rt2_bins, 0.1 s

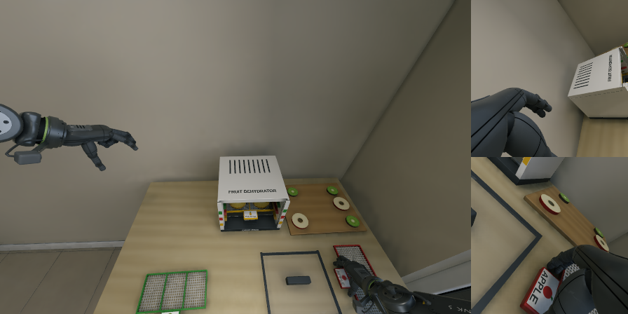R 279 -386 12, 0 0 -100, 100 -1 0, 76, tips 12 -5 104, 20 83 106, 5 84 105, -8 34 54, -18 33 50. L 482 296 422, 14 -15 -98, -68 70 -21, 77, tips 13 6 104, 20 -84 105, 5 -84 105, -8 -33 55, -18 -33 50. Base. Camera 136 -3 718, 74 -3 -67, -4 -100 0

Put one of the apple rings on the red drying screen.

0 128 128 133 128 128 128 13 128 128 128 128 128 128 128 128 128 128 128 128 128 128 128 128 128 128 128 128 128 12 128 128 128 128 128 128 128 128 128 128 128 128 128 128 128 128 128 128
